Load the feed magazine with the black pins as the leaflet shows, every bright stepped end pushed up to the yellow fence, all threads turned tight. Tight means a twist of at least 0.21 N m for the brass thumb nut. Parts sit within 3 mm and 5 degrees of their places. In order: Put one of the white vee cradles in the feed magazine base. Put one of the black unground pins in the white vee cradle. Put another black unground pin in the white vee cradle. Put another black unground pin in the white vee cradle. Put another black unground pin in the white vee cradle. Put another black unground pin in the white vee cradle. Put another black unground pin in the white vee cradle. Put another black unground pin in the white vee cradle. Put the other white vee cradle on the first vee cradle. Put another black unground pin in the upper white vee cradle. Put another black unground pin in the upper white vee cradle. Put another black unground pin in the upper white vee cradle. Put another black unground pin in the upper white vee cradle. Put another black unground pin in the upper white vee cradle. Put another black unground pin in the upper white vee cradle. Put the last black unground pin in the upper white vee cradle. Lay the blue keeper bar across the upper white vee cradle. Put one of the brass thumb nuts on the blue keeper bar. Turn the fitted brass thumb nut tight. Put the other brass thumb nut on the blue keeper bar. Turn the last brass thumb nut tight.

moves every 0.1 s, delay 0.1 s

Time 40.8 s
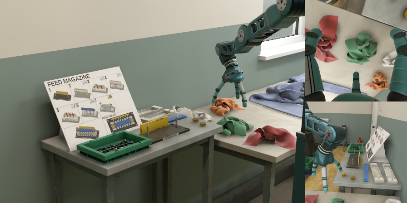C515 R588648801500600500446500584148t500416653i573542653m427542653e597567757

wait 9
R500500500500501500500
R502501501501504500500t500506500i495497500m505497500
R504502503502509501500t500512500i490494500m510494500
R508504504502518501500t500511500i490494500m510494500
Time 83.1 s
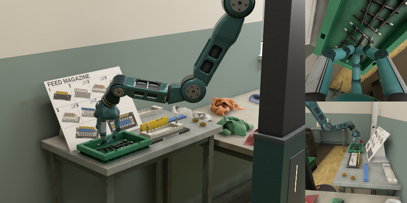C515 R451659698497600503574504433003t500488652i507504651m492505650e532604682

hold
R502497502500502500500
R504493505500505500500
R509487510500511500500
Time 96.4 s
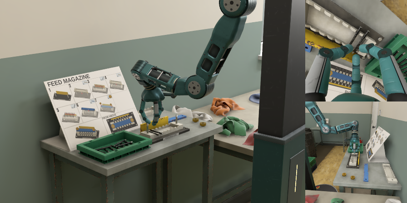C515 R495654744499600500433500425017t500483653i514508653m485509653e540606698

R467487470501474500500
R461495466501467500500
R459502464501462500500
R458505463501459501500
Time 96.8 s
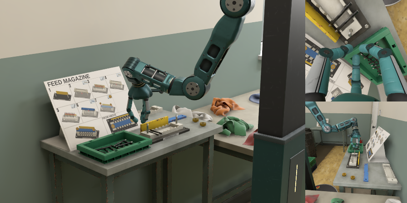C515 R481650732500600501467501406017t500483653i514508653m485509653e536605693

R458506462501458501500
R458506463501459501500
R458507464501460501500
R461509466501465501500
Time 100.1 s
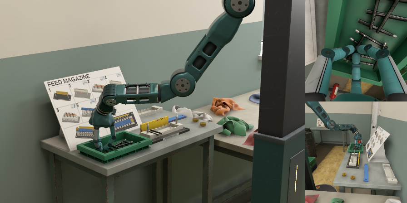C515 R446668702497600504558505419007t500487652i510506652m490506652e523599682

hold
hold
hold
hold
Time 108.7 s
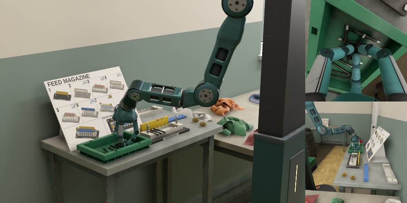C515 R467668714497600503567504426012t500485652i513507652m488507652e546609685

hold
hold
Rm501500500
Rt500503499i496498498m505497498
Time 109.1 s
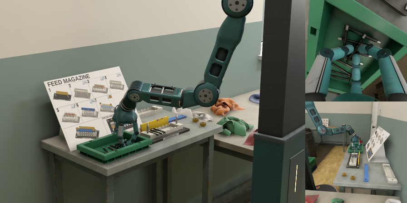C515 R467668714497600503567504426013t500485652i513507652m487508652e545609685

hold
hold
Rt500503499i497498499
Rt500504498i497498499m503498498
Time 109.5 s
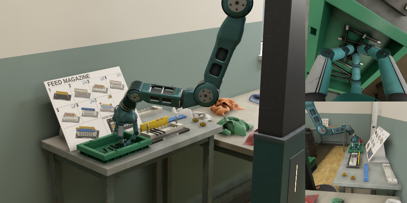C515 R467668714497600503567504426008t500486652i510506651m490506651e546609685

Ri496498498m504498497
Rt500504498
Rt500504498m504498498
hold
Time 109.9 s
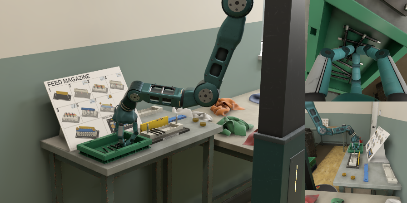C515 R467668714497600503567504426005t500487652i508505650m492505650e546609685

R500500500
R500498500
R500494500
R500490500
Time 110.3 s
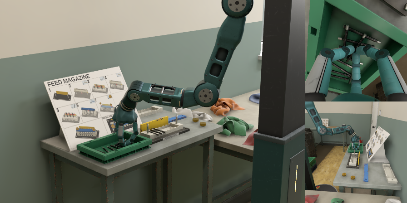C515 R467668714497600503567504426003t500487651i508504650m493504650e546609685

R501485500
R500481500
R500483500
R500487500
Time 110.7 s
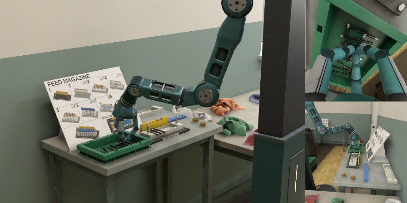C515 R467662714497600503567505426003t500487651i508504650m493504650e546609685

R500493500
hold
hold
hold
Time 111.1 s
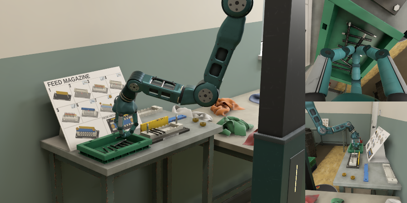C515 R467659714497600503567504426003t500487651i508504650m493504650e545609685

R502498502498503501500
R504496504497507502500
R507492507494512503500
R509488510492516504500
R512486514489522505500
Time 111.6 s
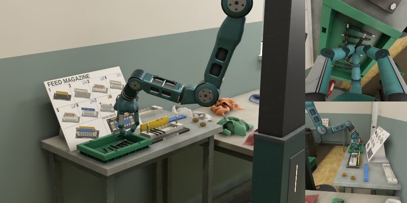C515 R469657715494600499560503420003t500487651i508504650m493504650e546610686

R514486515487526505500
R514489515484530504500
R513491514482533503500
R513493514481536503500
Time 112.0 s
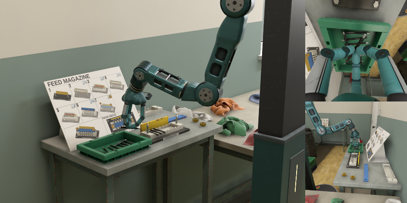C515 R474652720484598484529490405003t500487651i508504650m493504650e548610689

R513494514481538504500
R514496514481539504500
R514496513482541505500
R515496512483542505500
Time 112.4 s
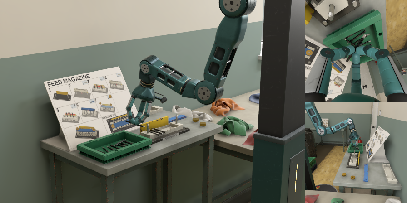C515 R479649726466590472480464409003t500487651i508504650m493504650e548609693

R515497512483543506500
R515498513485543506500
R515499512486543506500
R515499512487543507500
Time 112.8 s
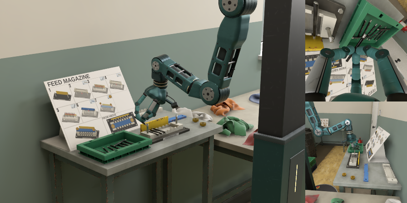C515 R484648731443580479438442446003t500487651i508504650m493504650e554611693

R515500512487543507500
R515501512488542506500
R515501512488541506500
R515500512488541506500
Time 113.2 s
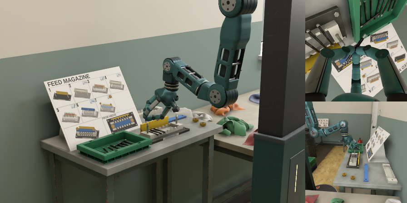C515 R490647736431572505428431500003t500487651i508504650m493504650e561612688

R514500512488540506500
R514500512488539505500
R514500513487539505500
R514500513487538504500
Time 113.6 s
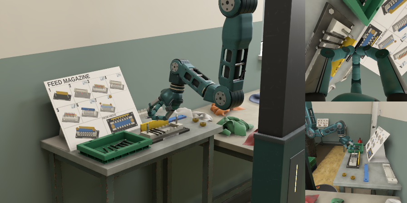C515 R496647742435569532448430549003t500487651i508504650m493504650e566613684

R513500513487537503500
R513499513486535502500
R513499514486534502500
R514500514485532501500
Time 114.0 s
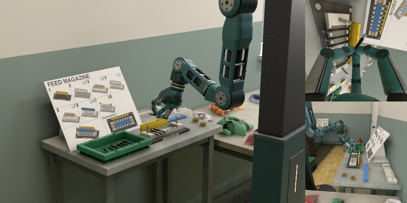C515 R502647748453575548486441579003t500487651i508504650m493504650e566613685

R514500514485531500500
R514499514486529499500
R513499514487527499500
R513499514488526499500
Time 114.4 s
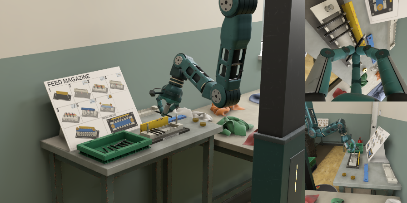C515 R508648753475584547523458588003t500487651i508504650m493504650e562612690

R514500515489525499500
R513502515489522498500
R512506514488519497500
R510513514486516495500
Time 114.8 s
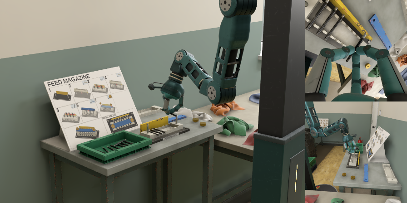C515 R514648759491592538553471580003t500487651i508504650m493504650e560611697

R508520514485513494500
R505524513485510493500
R503525510487508494500
R502522507491505496500
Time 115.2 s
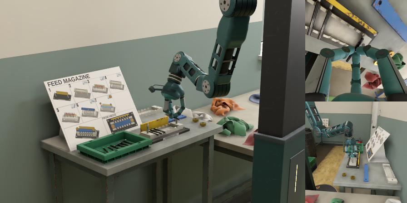C515 R518655764505598519566482573003t500487651i508504650m493504650e556607708

R501518504496503498500
R500512502
R498507501500500500500
R498503502
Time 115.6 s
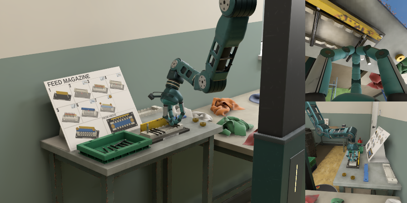C515 R519663766510599510569486571003t500487651i508504650m493504650e554605713

R498501502
hold
R499500501
hold
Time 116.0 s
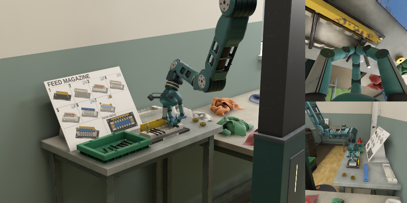C515 R518664767510599510569486571003t500487651i508504650m493504650e553604714

hold
hold
Rt500503499i499499500m501499500
Rt500500501i502501501m498501501
R500499500t500497501i506503502m494503502
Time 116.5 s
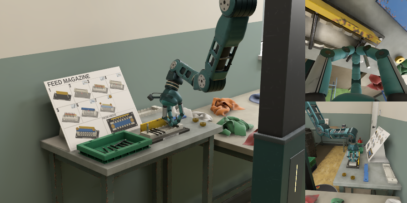C515 R518664767510599510569486571003t500488651i508504650m493504650e553604714

R500498500t500496501i506504502m493504502
R500496499502499501500i506504502m493504502
R501492499507497503500i505503502m495503502
R502488494513494506500i502501501m498501501
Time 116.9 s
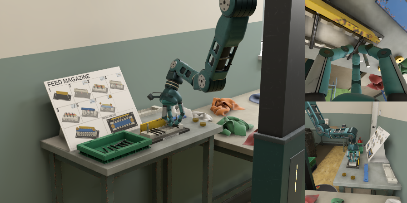C515 R518663767509599511569486571015t500484652i513508652m486508652e553604714

R503484487517491507500
R505482478519487507500i499500500m501499500
R508482470520483507500
R508484464519479505500
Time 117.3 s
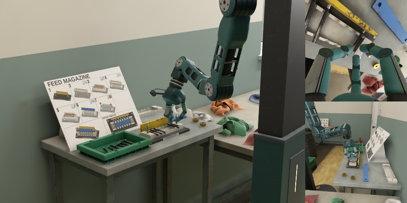C515 R518657763498595532562476575018t500483652i515509653m485509653e560610699

R506487463518475503500
R502490468517471501500
R497494473516468499500
R491497479515466498500
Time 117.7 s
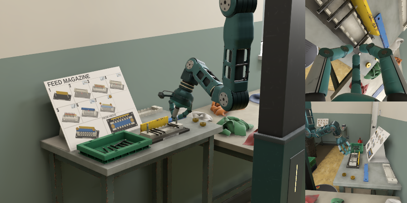C515 R520651749478583552536458583017t500483652i515509653m485508653e570613678

R487500483514463497500
R485500486513461497500
R484501486513459496500
R484501486513457496500
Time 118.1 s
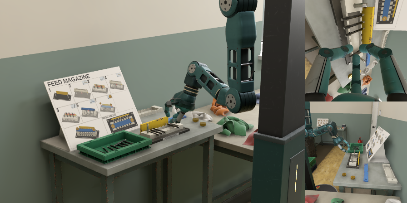C515 R515650741454573550491440580017t500483652i515509653m486508653e574612672

R484500486513456496500
R484499487512455497500
R484500488512453497500
R483500488512451497500
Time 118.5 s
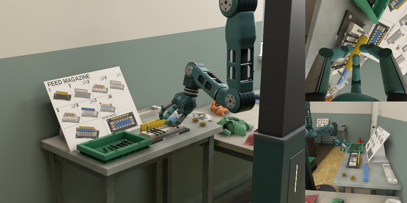C515 R508650735433569527447430547017t500483652i515509653m486508653e573613674

R483500488512450497500
R482500487513449497500
R482500487515448497500
R482499486516446497500
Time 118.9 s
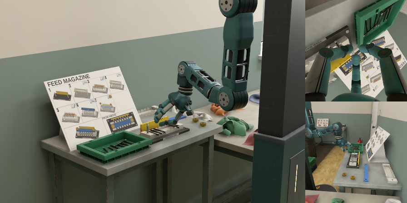C515 R501650729430570490431429490017t500483652i515509653m486508653e568613682

R481499487518446498500
R480500488520445498500
R479501489521445499500
R477503490522447499500
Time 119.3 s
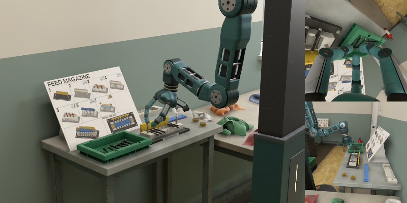C515 R494650723452579462461442428017t500483652i515509653m486508653e560612689

R475505492524449499500
R473507495524452499500
R472508496524455500500
R473508496523460501500
